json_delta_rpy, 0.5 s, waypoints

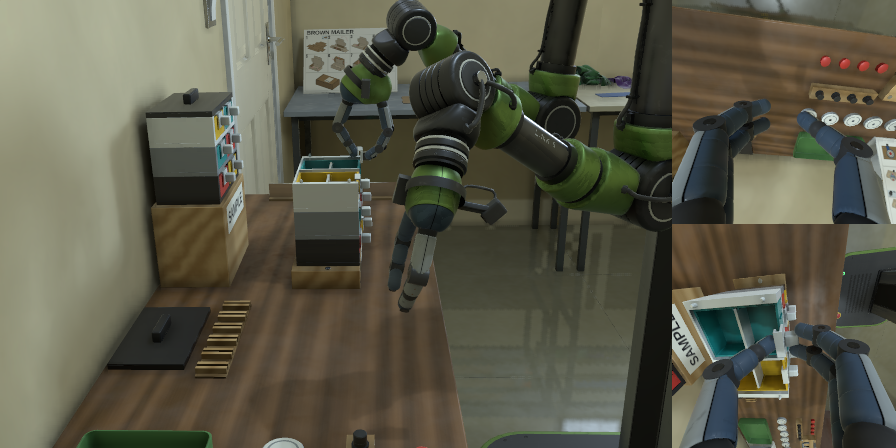R 472 -88 209, 7 0 -100, -100 0 -7, 15, tips 0 -15 145, 12 20 147, -12 13 145. L 411 423 175, 24 0 -97, -2 100 -1, 29, tips 0 23 145, 12 -23 146, -12 -23 147. Base. Camera 440 1188 542, 6 -94 -35, -100 -6 -3

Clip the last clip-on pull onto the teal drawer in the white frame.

{"right": {"position": {"x": 2.0, "y": -1.9, "z": -8.9}, "rotation": {"roll": 5.6, "pitch": 2.4, "yaw": -2.2}, "grip": 0.00, "thumb": {"thumb_x": 0.0, "thumb_y": 10.8, "thumb_z": -4.3}, "index": {"index_x": 0.0, "index_y": -17.3, "index_z": -6.4}, "middle": {"middle_x": 0.0, "middle_y": -1.5, "middle_z": -0.4}}, "left": {"position": {"x": -0.1, "y": -0.1, "z": 0.0}, "thumb": {"thumb_x": 0.0, "thumb_y": 0.6, "thumb_z": 0.1}, "index": {"index_x": 0.0, "index_y": -0.1, "index_z": -0.1}, "middle": {"middle_x": 0.0, "middle_y": -0.3, "middle_z": -0.1}}, "base": {"forward": 0.0, "left": -0.1, "turn_left": 0.0}}
